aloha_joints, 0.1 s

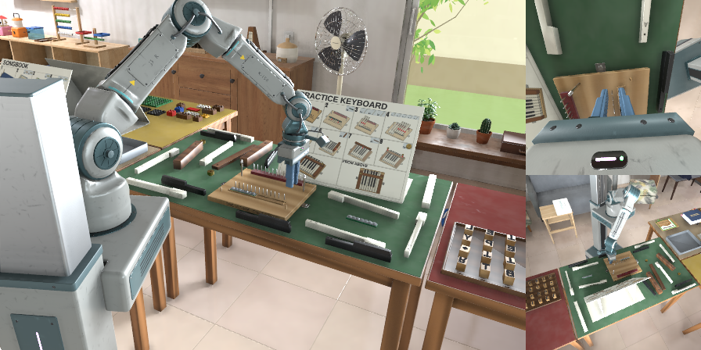R joints 24 52 -38 95 40 48 35, 415 -417 865, 0 1 -100, -91 41 1, 19. Torso joints 541. Base. Camera -739 -412 1431, 90 6 -43, 8 -100 2
[0.420, 0.901, -0.655, 1.658, 0.699, 0.840, 0.617, 0.17, 0.541, 0.000, 0.000, 0.000]

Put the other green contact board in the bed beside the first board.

[0.551, 0.971, -0.652, 1.500, 0.685, 0.915, 0.587, 0.17, 0.541, 0.000, 0.000, 0.000]
